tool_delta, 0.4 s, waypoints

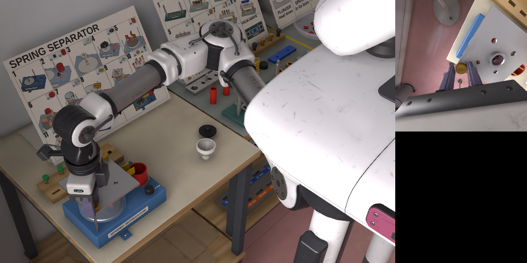R -223 852 716, 0 100 0, 5 0 100, 30. Base. Camera 989, 0 67 75, 100 0 0

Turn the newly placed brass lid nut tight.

R500500500500500399500 B500500500
